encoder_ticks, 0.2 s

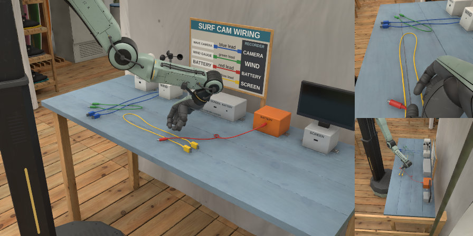R joints 23 24 53 18 -109 -92, 433 -115 837, -54 -14 -83, 11 97 -23, 10, tips 22 35 129, 23 78 131, 8 52 89, -14 49 80. Torso joints 803. Base. Camera -165 -1259 1491, 43 80 -42, 88 -48 0
2314,2321,2645,2251,809,997,10,22,35,129,23,78,131,8,52,89,-14,49,80,803,0,0,2048

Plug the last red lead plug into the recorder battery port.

2354,2310,2633,2293,805,951,10,22,35,129,23,78,130,8,52,89,-14,49,80,803,0,0,2048
